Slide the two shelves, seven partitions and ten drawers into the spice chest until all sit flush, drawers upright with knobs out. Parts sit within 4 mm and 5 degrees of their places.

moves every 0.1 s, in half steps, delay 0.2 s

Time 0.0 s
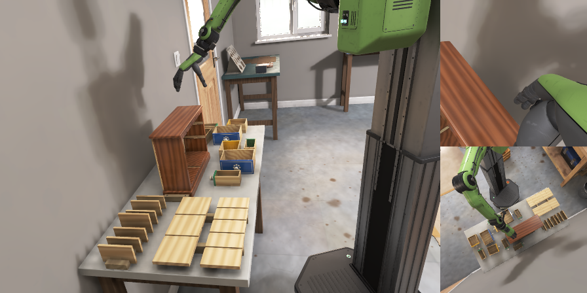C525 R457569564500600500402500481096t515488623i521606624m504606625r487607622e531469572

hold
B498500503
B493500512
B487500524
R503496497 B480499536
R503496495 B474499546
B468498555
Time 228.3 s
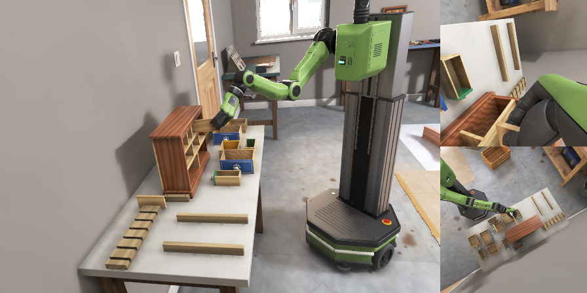C525 R480606537431571513495513401002t516537624i520554626m505553624r487550622e567594594

R490506503501500504500
R490504503501500504500
R491502502
R496502501
hold
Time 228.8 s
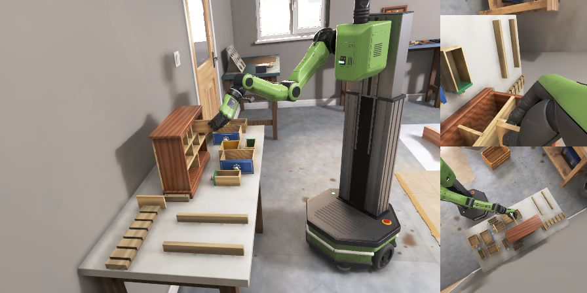C525 R478608538427567512496514401002t516537624i520554626m505553624r487550622e567595595

hold
R487500503498502501500
R475500504500504503500
R471498505500504503500
R471498505500504500500
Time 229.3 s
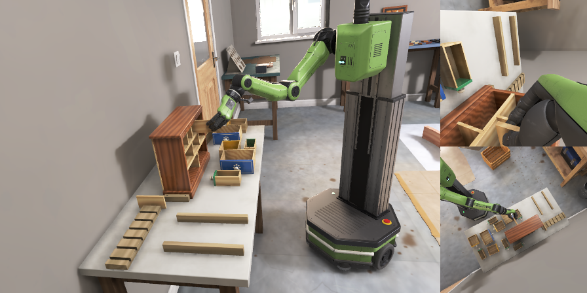C525 R475608538426566513495514401002t516537624i520554626m505553624r487550622e566594595

R474500506500504500500
R475498504500504500500
R475500504500504500500
R474498506
R477500506501502502500
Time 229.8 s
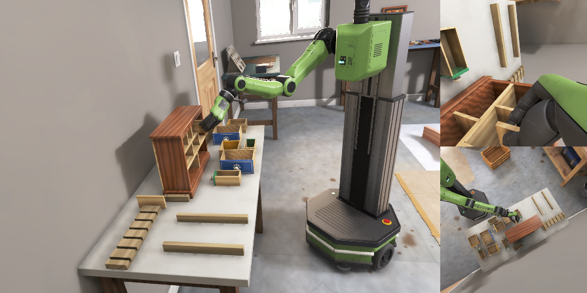C525 R468608539426566516491514401002t516537624i520554626m505553624r487550622e561588595

R481500505500502500500
R488498504498502501500
hold
hold
R500500503t503524490i499485493m500496498r501495498
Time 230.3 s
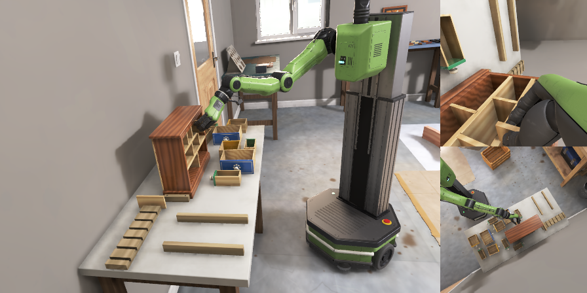C525 R463608540426565517489514402002t516537624i520554626m505553624r487550622e558582595

Rt501508497i500495498m500499499r500498499
Rt500499500i500501500m500501500r500501500
Rt500498500i501502500m500502500r500502500
Rt500497500i500503500m500503500r500503500
R503500500t500496500i500504500m500504500r500504500
R516500497499498498500t500495500i501508499m500507500r500510499
R529500495t499497500i501506499m500506501r501508499
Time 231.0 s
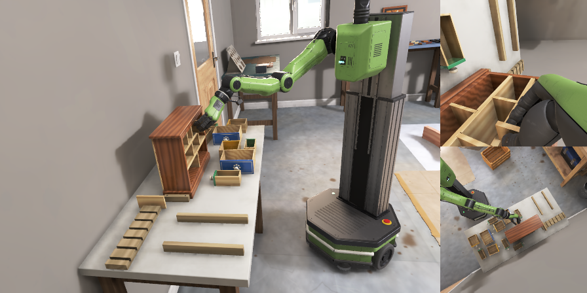C525 R463608540426565517489514402007t516534624i520557626m504556624r487553623e558583596

R539500494499496498500i501503500r500508499
R540500496499496498500
R533506507r500502500
R524512517
R515514522
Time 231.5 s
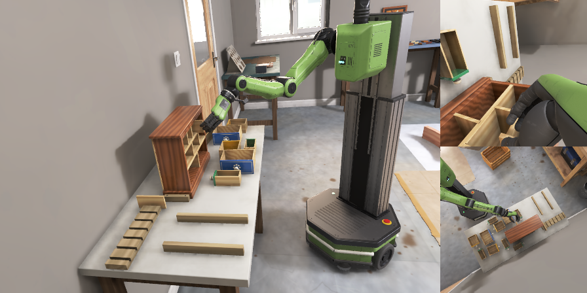C525 R471608539427566515492513401018t515530624i521564626m504563625r487564621e563590596

R506512521500502500500
R491508515501502502500
R478502508501502502500
R474500503501502502500
R475500504501502502500
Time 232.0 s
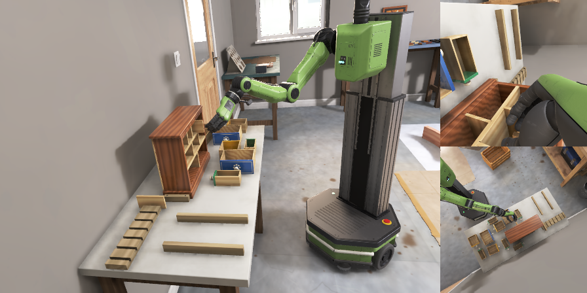C525 R474611543426566515491513401018t515530624i521563626m504563625r488564622e566597598

R475500504501502502500
R477498503502502499500
R478498502500502500500
R481500502501502502500
hold
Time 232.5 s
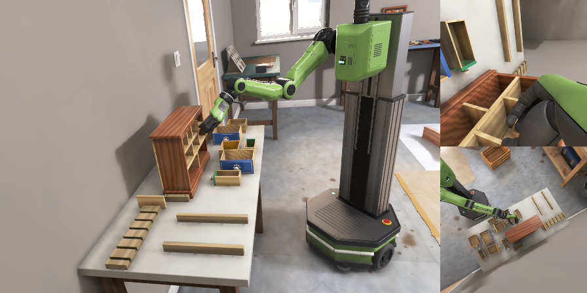C525 R467611545426565518489515402018t515530624i521563626m504563625r488564622e561591598

R497498500
hold
hold
R512500498499500498500
R526500494499498498500
R539502492497496497500
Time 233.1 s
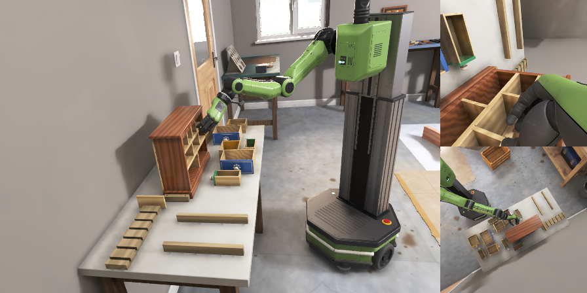C525 R465611545426565519488515402018t515530624i521563626m504563625r488564621e560589598

R541500493
R535500495497498500500
R526500497497498500500
hold
R503500500
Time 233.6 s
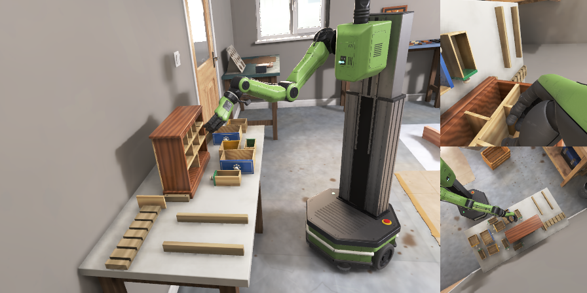C525 R474611543426566516491513401018t515530624i521563626m504563625r488564622e566596598

hold
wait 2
B499500502
B493500511
B482500529
R504496499 B471499550
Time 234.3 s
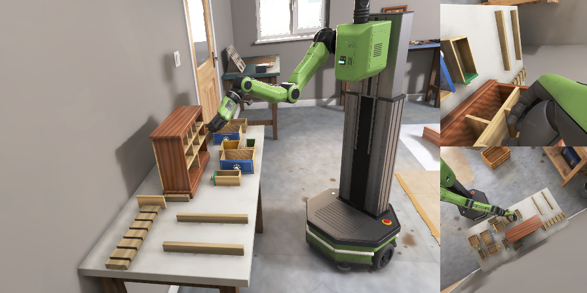C525 R476611543427566515491513401018t515530624i521563626m504563625r488564622e567598598

R509494498 B465497567
R507496497 B465497568
B471497557
R494504502 B482498538
B496498521
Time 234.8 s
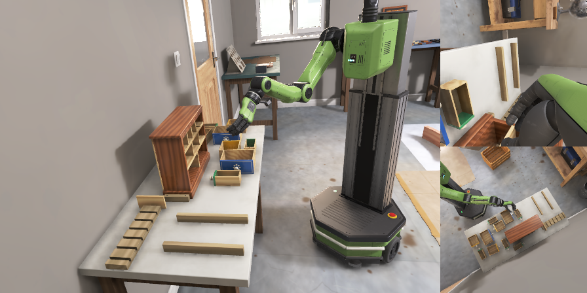C525 R500610526425566504505512401018t515530624i521563626m504563625r488564622e582598593

R494504499 B509498515
B520499523
B530499535
B539500545
R499502496 B547500557
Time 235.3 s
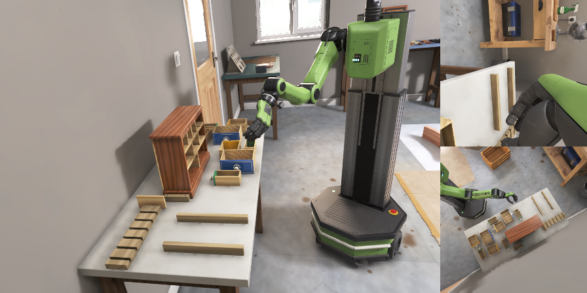C525 R511611508425566496516512402018t515530624i521563626m504563625r488564622e586598584

B552501567
R501502494 B556502574
B556502576
B555502574
B551502569
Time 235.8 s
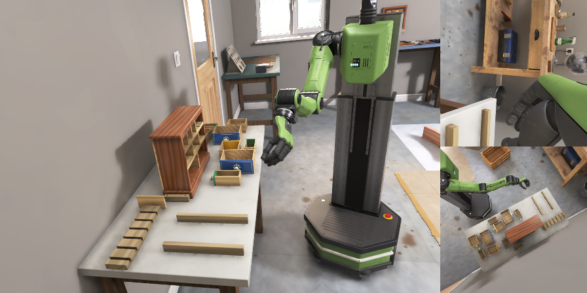C525 R524611455428566480537512408018t515530624i521563626m504563625r488564622e580598545

B546502563
B538501552
B528500539
R501496507 B518500525
B508500512
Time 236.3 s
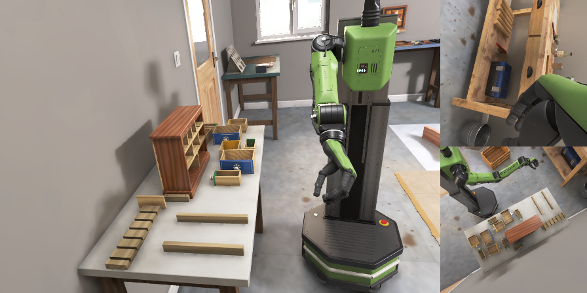C525 R551611403435567463558513420018t515530624i521563626m504563625r488564622e584597505

R498496507
hold
hold
hold
hold
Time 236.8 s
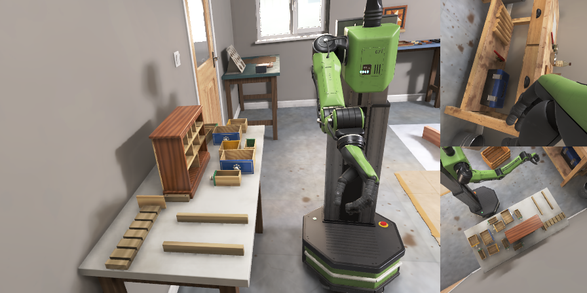C525 R558611395436566460562513422018t515530624i521563626m504563625r488564622e586598498

hold
hold
R500502500
R500514500e500514500
R500528500e500530500
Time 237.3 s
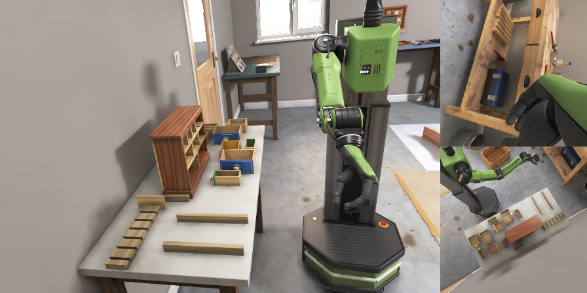C525 R557611396436566460561513422018t515530624i521563626m504563625r488564622e586598498

R500542500e500542500
R500550500e501546502
R500552500e500546503
R500546500e500542500
R502540499e500540500
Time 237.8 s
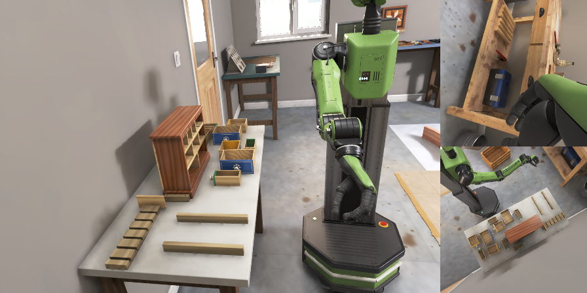C525 R557620396436566461561513422018t515530624i521563626m504563625r488564622e586606499

R502538499e500540500
R500540500e500542500
R498542501e500542500
R498542501e500542500
R500540500e500542500
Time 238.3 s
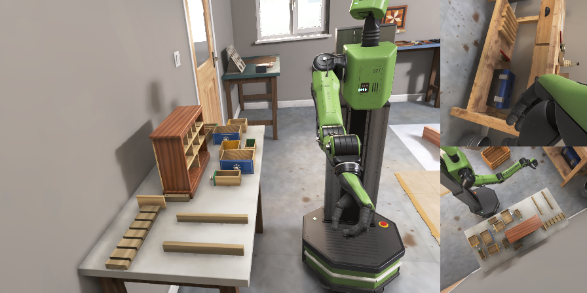C525 R558631395436566460561512422018t515530624i521563626m504563625r488564622e586617499

R500538500e500542500
R500530500e500538497
R500514500e500522497
hold
hold
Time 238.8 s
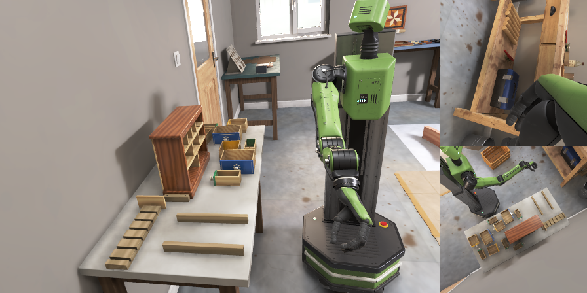C525 R557642396436566461561513422018t515530624i521563626m504563625r488564622e586629498

hold
hold
R497504500t500499500i500501499m500502500r500501500
R479504506500504500500t500497500i500503499m500504500r500503500
R457506514500510500500i500503500r500503500
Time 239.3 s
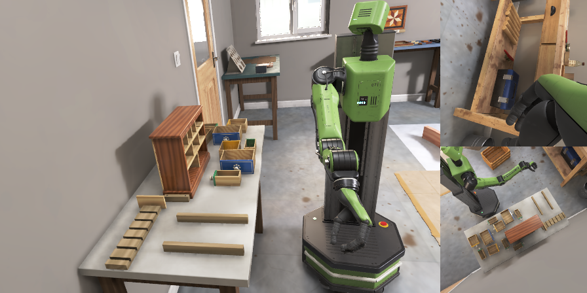C525 R557642396436566460561513422018t515530624i521563626m504563625r488564622e586629498

R435512524500514500500
R418514532498518501500
R405514538498522501500
R397514544498522501500
R395512548498522504500
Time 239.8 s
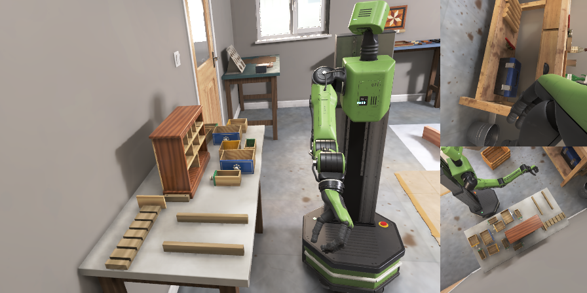C525 R544645401432566467553513416024t515527624i521566626m504567625r488567622e579631501

R396512553498522504500
R397508554495522504500
R398504559497522505500
R401502562497522505500
R402500563497522505500
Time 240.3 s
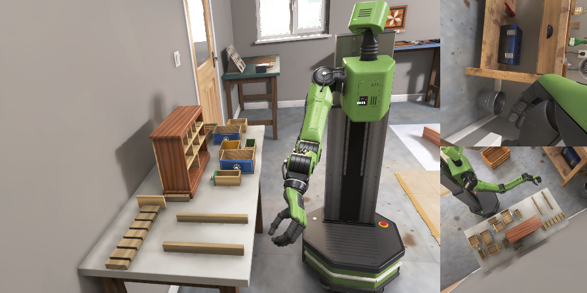C525 R516648415425563481534512407024t515527624i521566626m504567625r488567622e565635510

R403498565497522505500
R405496566495520507500
R407494569495520509500
R410492573495520509500
R409490575495518509500
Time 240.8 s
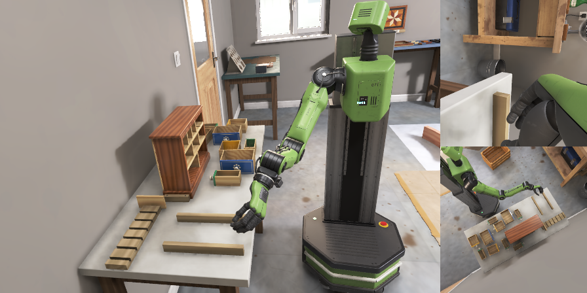C525 R490647432419559494514509401024t515527624i521566626m504567625r488567622e552636522

R412490576495518509500
R413488577495518509500
R415490579496516511500
R419494581496514511500
R423498577496512511500
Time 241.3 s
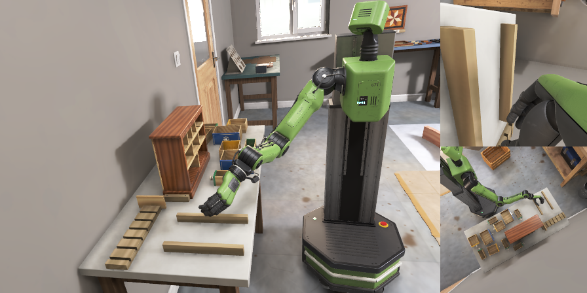C525 R466645453415552506496505400024t515527624i521566626m504567625r488567622e539634536

R431506568496510508500
R441514558498508507500
R450518540
R458518524500502503500
R466516512
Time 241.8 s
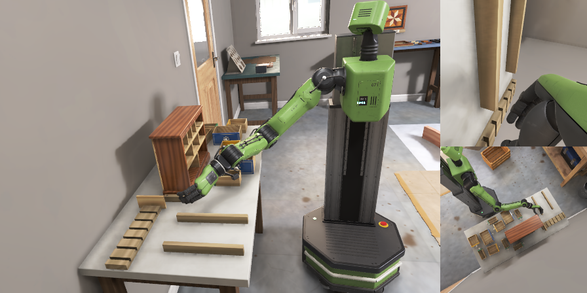C525 R447646472412545513485500401024t515527624i521566626m504567625r488567622e531630550

R475512507501502502500
hold
R498500501500500500500
hold
hold
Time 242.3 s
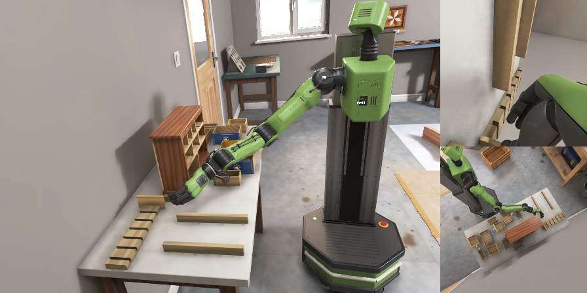C525 R438649476411543515484500401024t515527624i521566626m504567625r488567622e530628549

R500500500
hold
R499500498
hold
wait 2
R490508500
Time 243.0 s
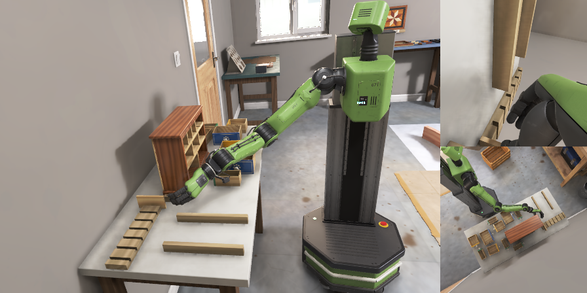C525 R438649476411543515484500401024t515527624i521566626m504567625r488567622e530628549

R477516500
R470518501
R473516501
R476514502500500500500
R477512503
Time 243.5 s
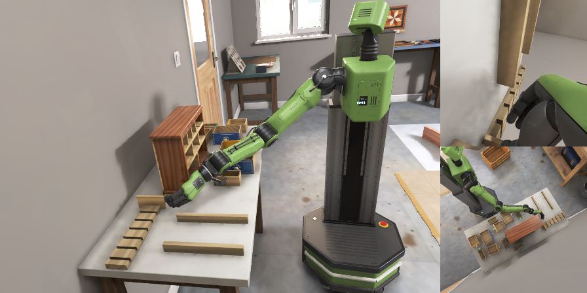C525 R434652476411543515483500401024t515527624i521566626m504567625r488567622e530627546

R477512503498500501500
R478510505
R480508503500502500500
R483508504
R486506501501500502500
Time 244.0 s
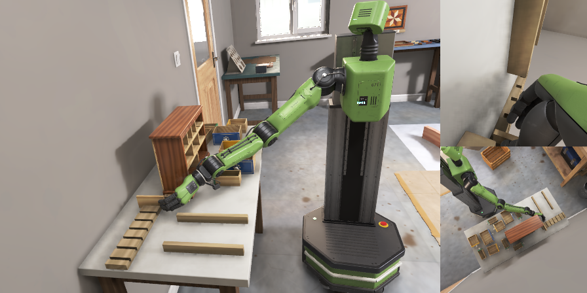C525 R428656477411542515483499401024t515527624i521566626m504567625r488567622e530623539

R490506500
R496504501
hold
hold
Rt501504500i500495500m500496500r500496500
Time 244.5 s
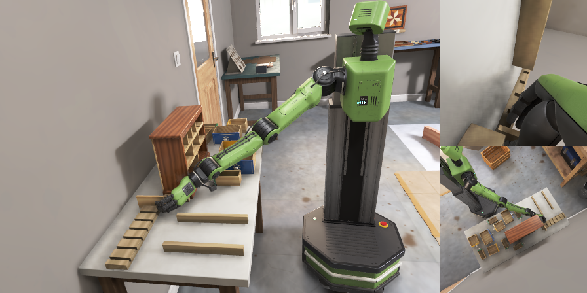C525 R424657477411542516482500402025t515527624i521566626m504567625r488567622e529617533

Rr500495500
Ri500494500m500495500r500495500
Rt500505500i500494500m500495500r500495500
R497504500i500494500m500495500r500495500
Rt500505500i500493500m500495500r500495500
Rt500506500i500493500m500495500r500495500
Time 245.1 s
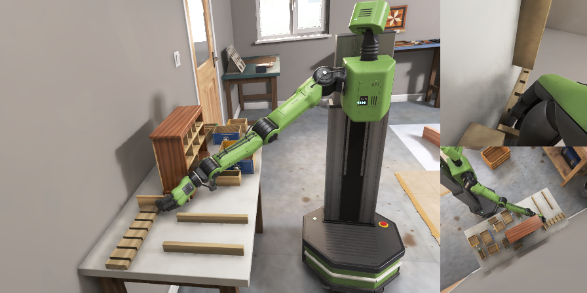C525 R425657478411542516482500402018t515528624i521560626m504561625r488561622e529617534

Rt500507499i500494499m500495500r500495500
Rt499508499m500495500r500495500
Rt499509499m500495500r500496500
Rt499509499i500499500
Rt499510499m499500500
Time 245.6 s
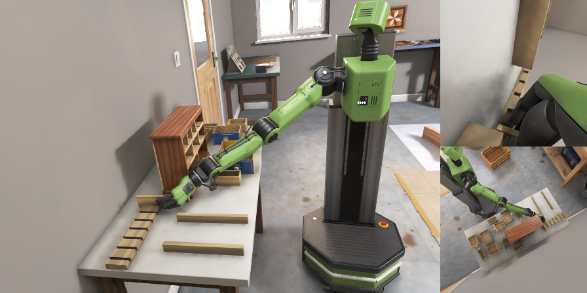C525 R425657478411542516482500402009t516529625i521552626m504554625r488554622e529617533

Rt499507499m500499500r500499500
Rt500518495i499491497m500496498r500496500
Rt502530488i498484493m501491496
Rt503538482i498480490m501489494
Ri499480490r501494497
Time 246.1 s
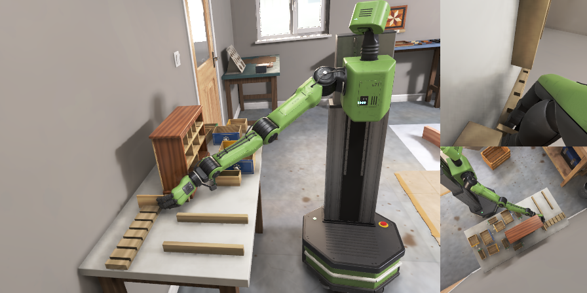C525 R425656478411542516482500402005t516532626i521552626m504552626r487550622e529617533

Rt504537482i500479490m500489494
hold
Rt503537482
R499508498t502537482
Rt501538482
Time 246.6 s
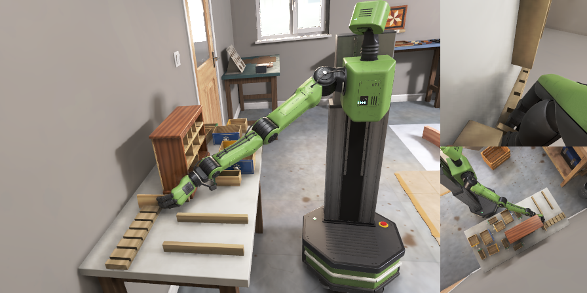C525 R424656478411542516482500402001t517534625i521551626m502550625r487548622e529617533

Rt500538482
hold
R499506498
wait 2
R499502498
R499492498e500482497
